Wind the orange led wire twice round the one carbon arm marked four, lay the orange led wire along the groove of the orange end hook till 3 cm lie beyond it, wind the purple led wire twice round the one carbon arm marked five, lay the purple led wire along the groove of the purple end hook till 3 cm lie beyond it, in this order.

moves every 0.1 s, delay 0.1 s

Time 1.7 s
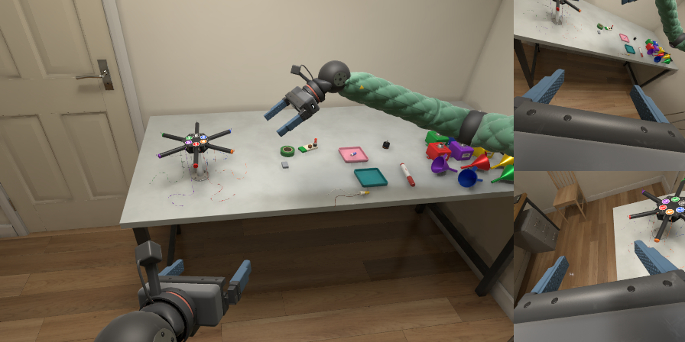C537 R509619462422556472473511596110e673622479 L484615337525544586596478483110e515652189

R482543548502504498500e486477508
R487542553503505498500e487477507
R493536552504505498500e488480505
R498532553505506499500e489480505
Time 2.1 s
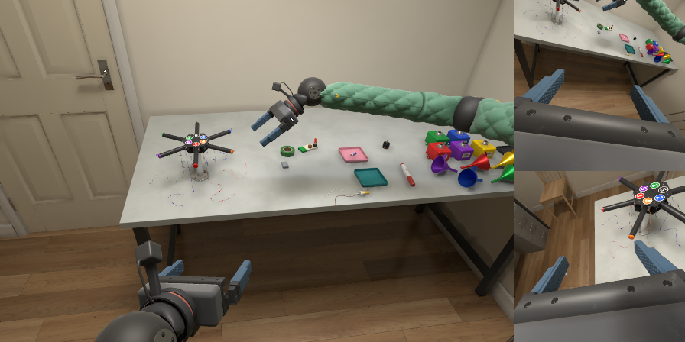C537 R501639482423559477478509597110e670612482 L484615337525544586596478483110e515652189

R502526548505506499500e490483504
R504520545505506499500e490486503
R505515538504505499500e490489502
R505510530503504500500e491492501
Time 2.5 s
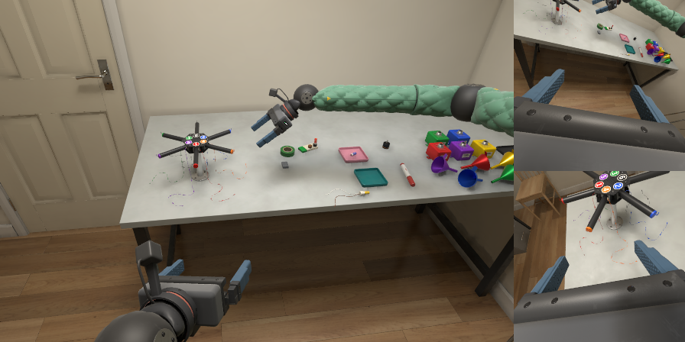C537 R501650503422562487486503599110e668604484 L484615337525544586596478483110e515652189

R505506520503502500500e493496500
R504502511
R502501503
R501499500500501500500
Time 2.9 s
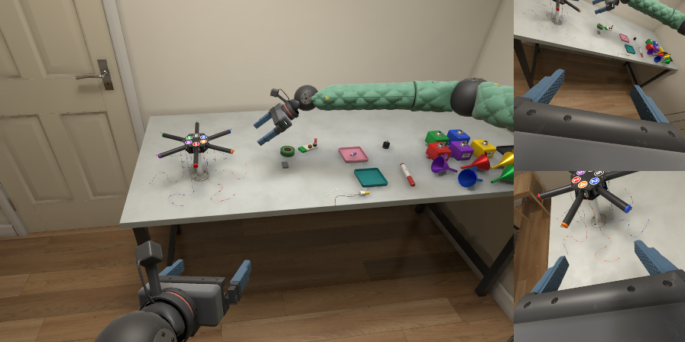C537 R503653510422562491488500599110e668603484 L484615337525544586596478483110e515652189

hold
hold
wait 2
R502497500
R503497499
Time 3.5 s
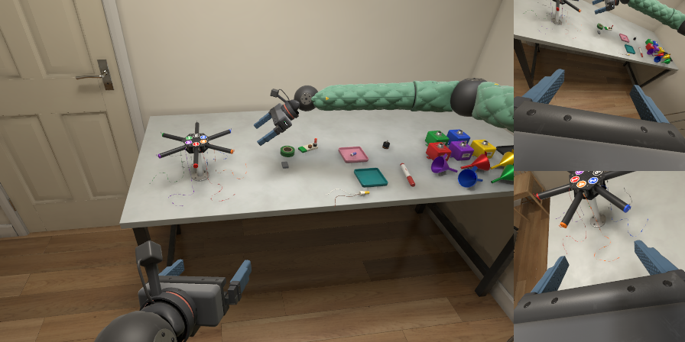C537 R503653510422562492489500599110e668602484 L484615337525544586596478483110e515652189

hold
hold
R501501500500500500460
R501514498500500500460
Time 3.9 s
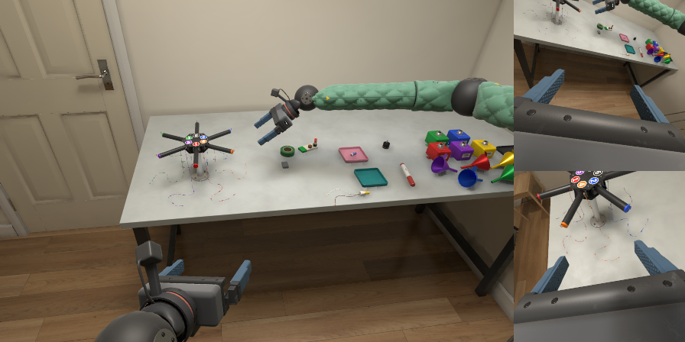C537 R503652510422562492489500599110e668602484 L484615337525544586596478483110e515652189

R500529496500500500460
R494538496500500500460
R486538497501500501460
R480537496
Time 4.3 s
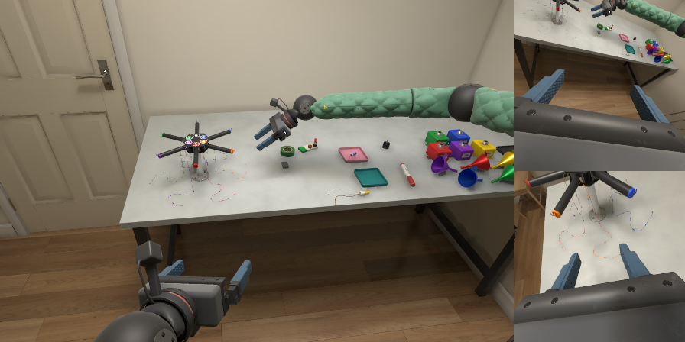C537 R501665509422562491489500599047e664610482 L484615337525544586596478483110e515652189

R476535496
R472531496501501501500 L502498499
R470527495501501502500
R467521495
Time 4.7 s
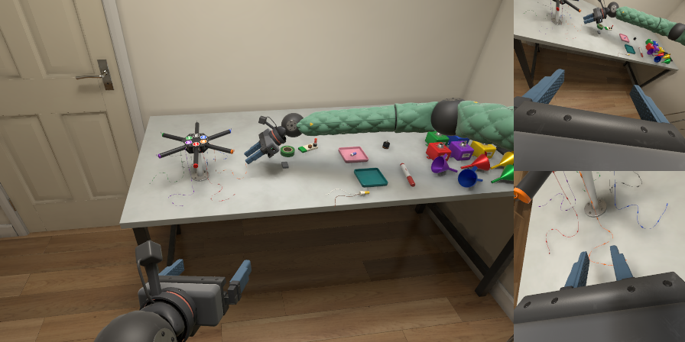C537 R491679508422562492489499599036e654617478 L484615337526544586596478483110e515652189

R466517496500501501500
R466512496501501502500
R467509496501501502500
R469505496501501502500
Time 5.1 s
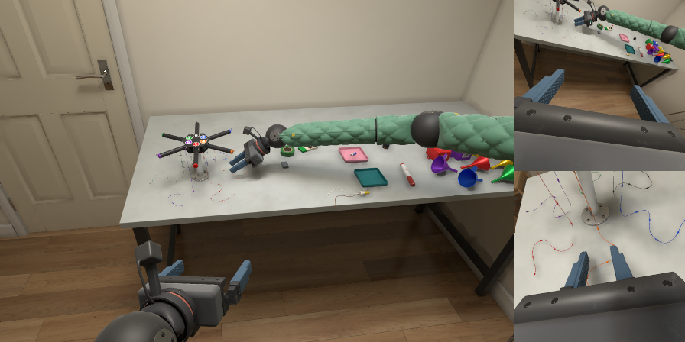C537 R474688506420560493490498599036e633625469 L484615337526544586596478483110e515652189

R472501497501501502500
R476499498500501502500
R481498498500501502500
R490497499
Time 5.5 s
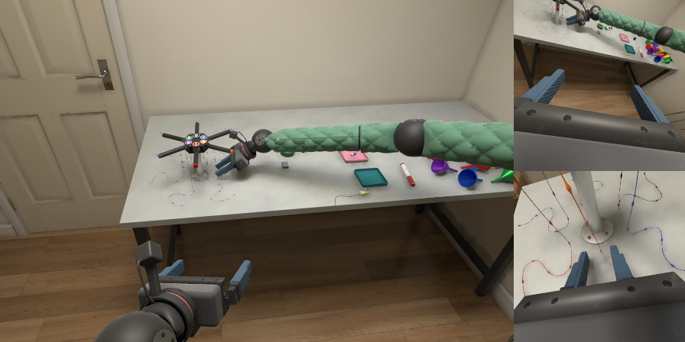C537 R463690505419558494490498600036e623627464 L484615337526544586596478483110e515652189

hold
hold
R502498500500500500470
hold
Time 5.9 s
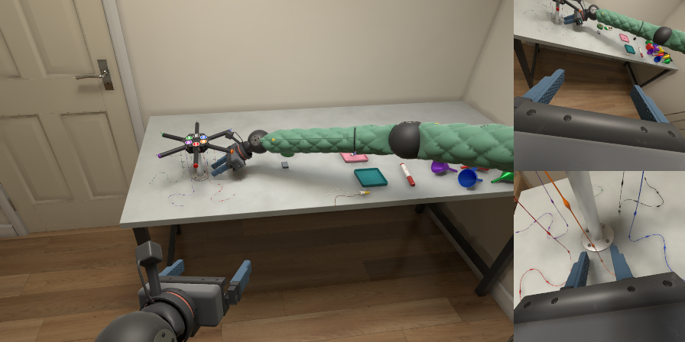C537 R460690505418557494491497600036e620627462 L484615337525544586596478483110e515652189

hold
R502497499
hold
hold
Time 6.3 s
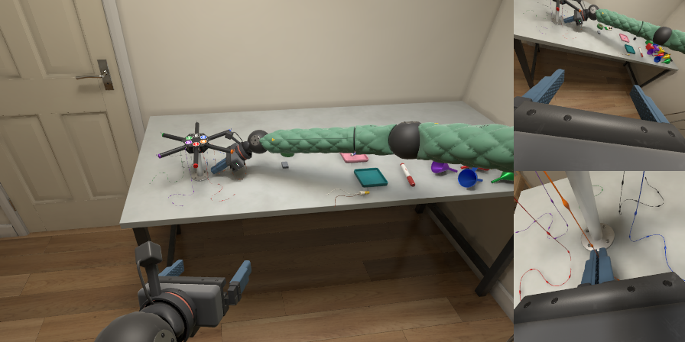C537 R460690505418557494491497600002e620627462 L484615337526544586596478483110e515652189

hold
hold
R511500501500500501500
R522502503499501501500
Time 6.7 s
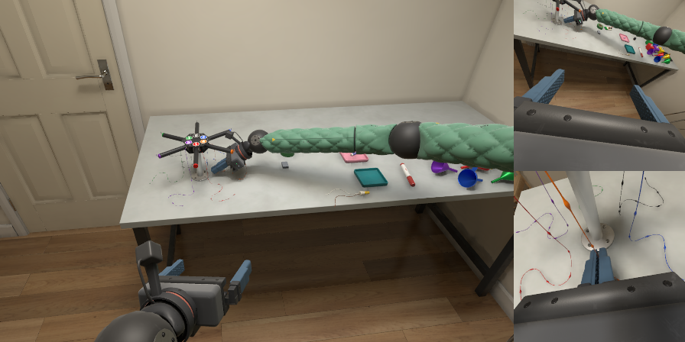C537 R461690505418557494491497600002e622628463 L484615337526544586596478483110e515652189

R531501506498501501500
R535499506
R539499507499500500500
R542498508e532500512
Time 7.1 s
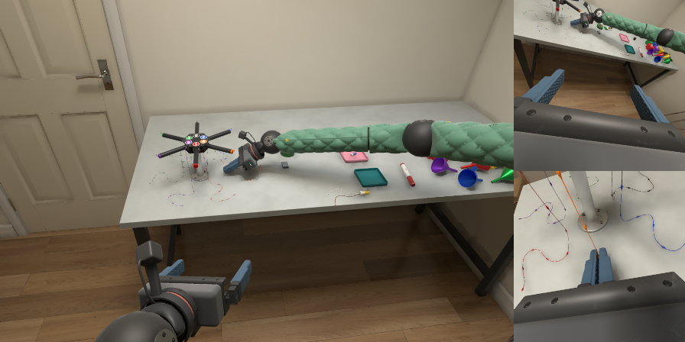C537 R474691507418556494492499600002e633629467 L484614337525544586596478483110e515652189

R543498509498500499500
R542498509498501499500
R539498508499501498500
R536499508500502498500
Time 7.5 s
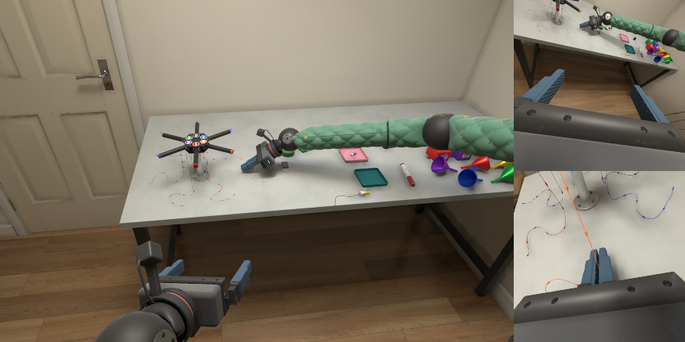C537 R491691511418557494493501600002e650627474 L484615337525544586596478483110e515652189

R526498506500502498500
R519498504500502498495
R511495502
R507492501500501500500
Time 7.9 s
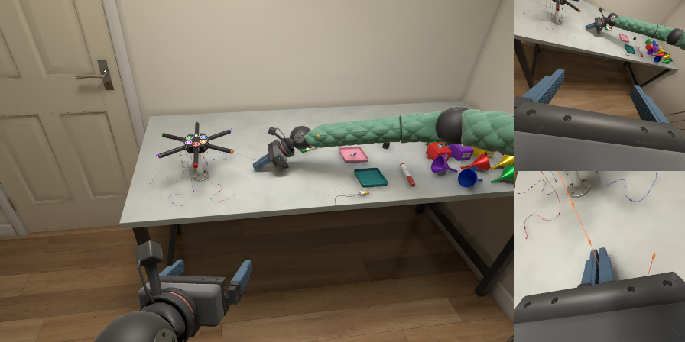C537 R501690513420560496496501600000e662623477 L484615337526544586596478483110e515652189

hold
hold
hold
hold
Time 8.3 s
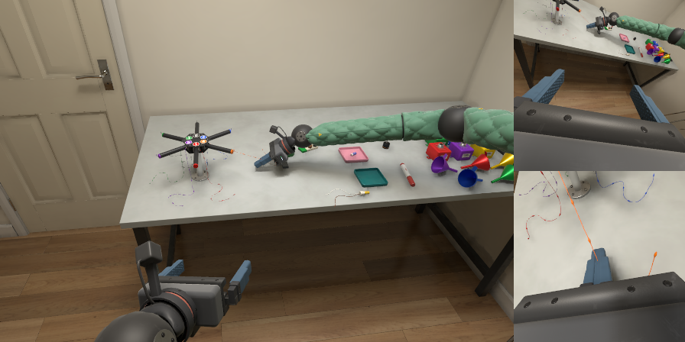C537 R502689513420560497497501600000e663622478 L484615337526544586596478483110e515652189

hold
hold
R503483500501502499500
R503468500501503498500
R501459500501504499500
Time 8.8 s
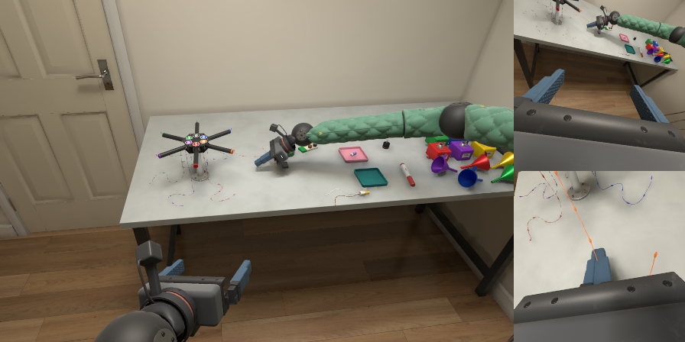C537 R502685514420561499499500600000e663620479 L484615337526544586596478483110e515652189

R500461497501504499500
R499458496501505499500
R497457494500505499500e496473506
R496456491500504499500
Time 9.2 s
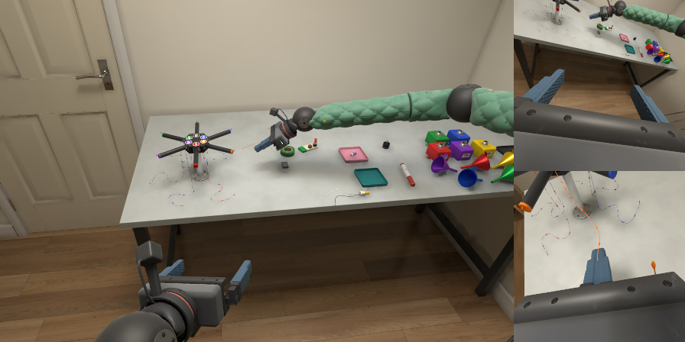C537 R501666512422562506506499600000e666603484 L484615337525544586596478483110e515652189

R494454488501504499500
R490454483501504499500
R486456479500504499500
R482459474500504500500
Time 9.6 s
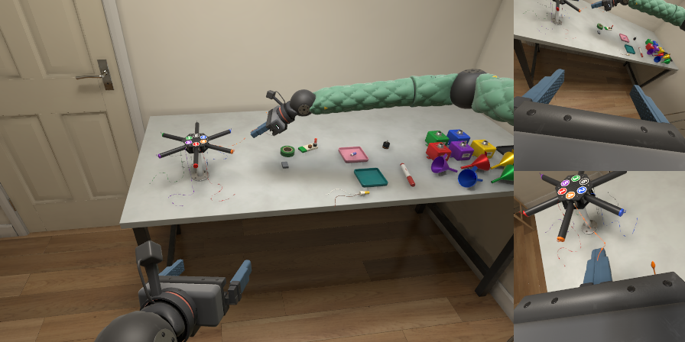C537 R497647506423563511512498599000e664595485 L484615337525544586596478483110e515652189

R480461470500503500500
R478469467500503499500e472490497
R475474462500503500500e467491496
R474482458501503500500
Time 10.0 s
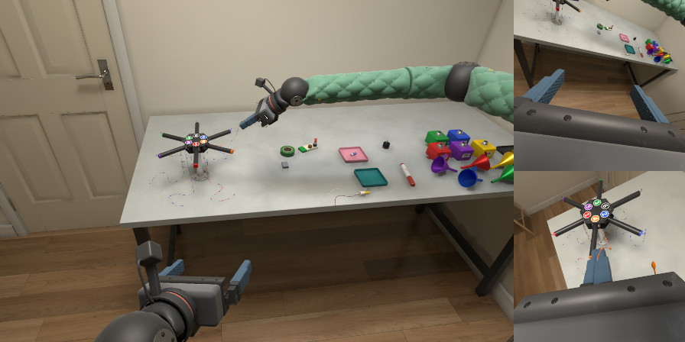C537 R488635494424563514517498599000e658591485 L484614337525544586596478483110e515652189

R474489457501503500500
R473498455500503500500
R475507455e461510488
R477516458500502500500e464513487
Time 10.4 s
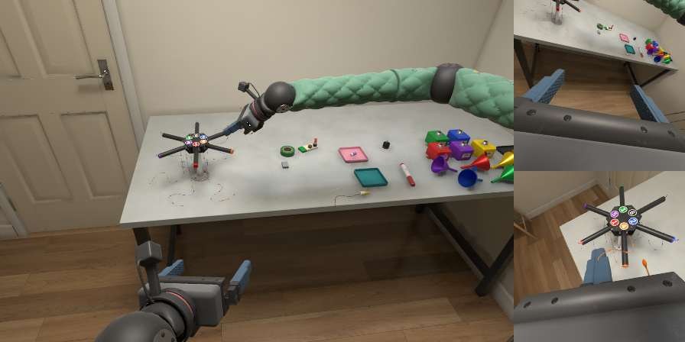C537 R474633473425564518521497598000e641592482 L484615337526544586596478483110e515652189

R479522460e464520485
R483532463500502500500e468526484
R487537469e475526485
R491543475499501501500e479530485
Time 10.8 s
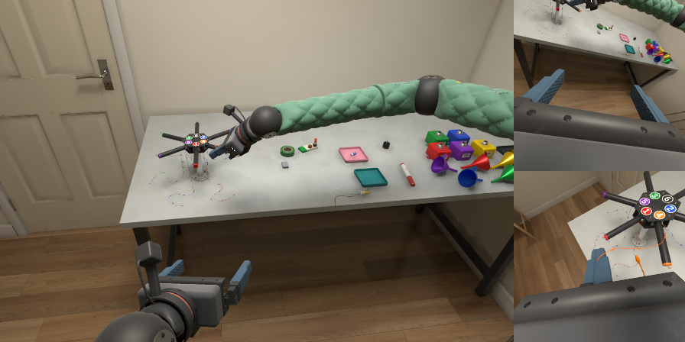C537 R466646457426564520524497597000e630600476 L484615337526544586596478483110e515652189

R495548482e484533485
R499551489500501500500e489532486
R503550498e494532487
R510548506e502529491
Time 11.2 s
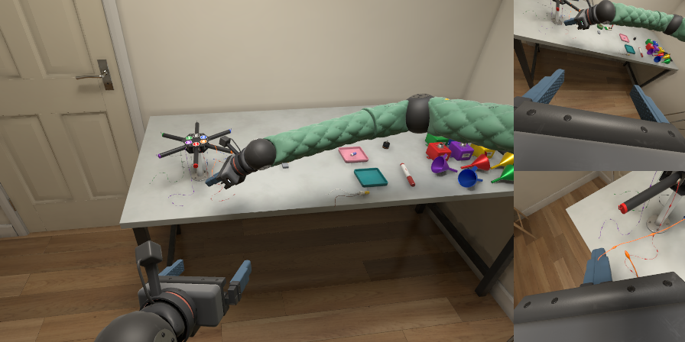C537 R464665452426564521525498597000e627610472 L484615337525544586596478483110e515652189

R516545513e509524495
R523537520499501501500e516518499
R529531526e522513503
R535520533e527506507
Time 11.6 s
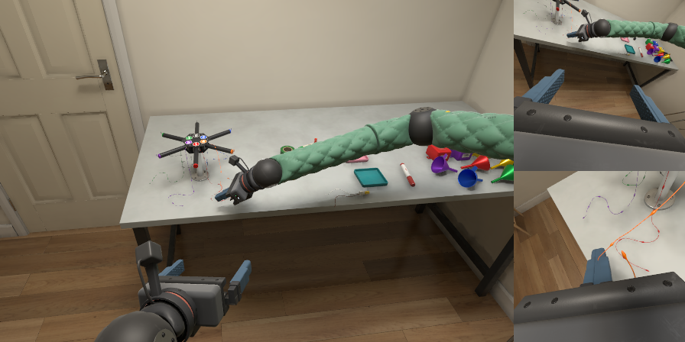C537 R471684458426564521526499597000e632621471 L484615337525544586596478483110e515652189

R537514536e530502509
R536505539501501501500e529494511
R534501541
R529498545
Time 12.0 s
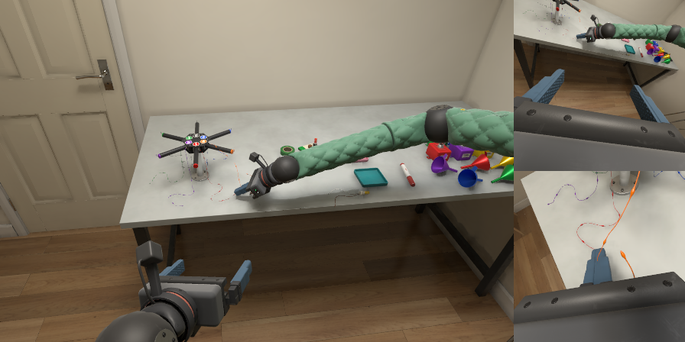C537 R488689476425563522526498596000e651620477 L484615337525544586596478483110e515652189

R524498551499501499500e513482509
R516497551e502477508
R510495551500500499500
R506489550500500498500
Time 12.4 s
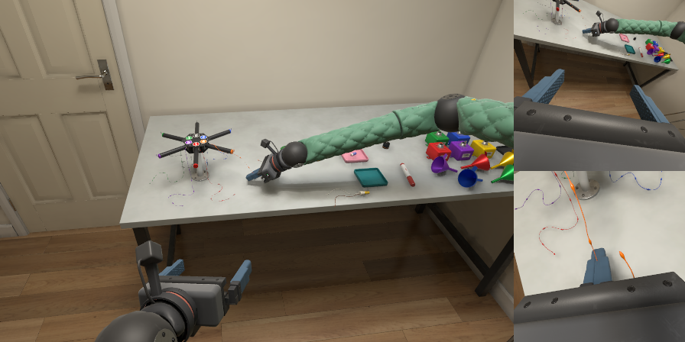C537 R495689495426564522527498596000e656614480 L484615337525544586596478483110e515652189

R504480549499500498500
R502470541499500498500
R500462534499501497500e484466504
R499455523499500497500e488468503
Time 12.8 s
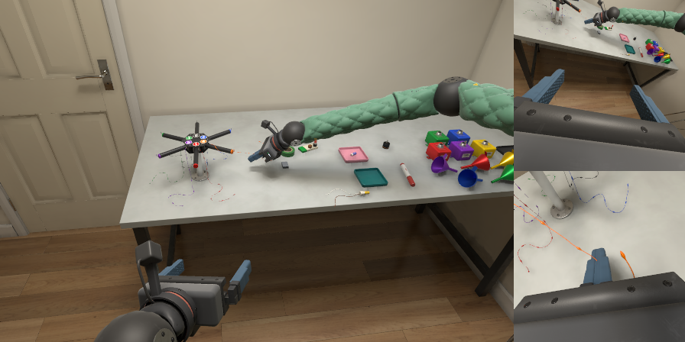C537 R496680515428566521527499596000e654601483 L484615337526544586596478483110e515652189

R498451513499500497500e491473502
R498450503499500497500e491476502
R496449493498500497500e491477501
R495453481498499497500e491479500
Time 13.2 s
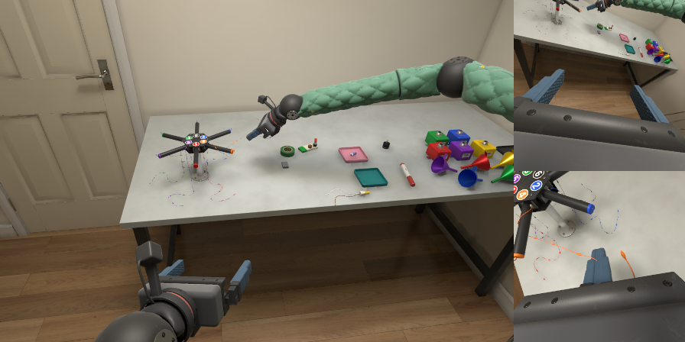C537 R494659520431569520527499596000e653587485 L484615337525544586596478483110e515653189

R493456472499499497500
R492463463499500497500
R491471458499500498500
R487478452499500499500
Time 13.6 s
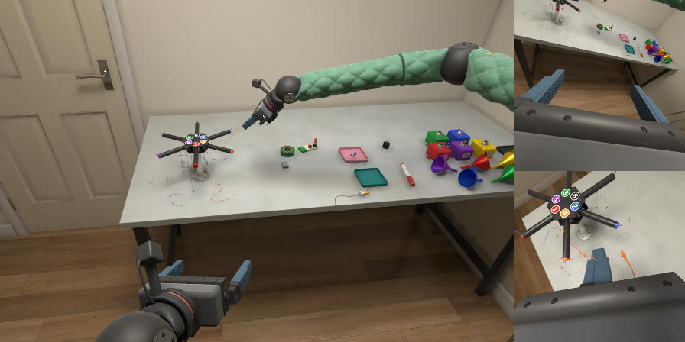C537 R491642507434573518527500596000e652577485 L484615337526544586596478483110e515652189

R484485453e476492495
R478490453500501501500
R476496456500501502500
R475506455501501503500
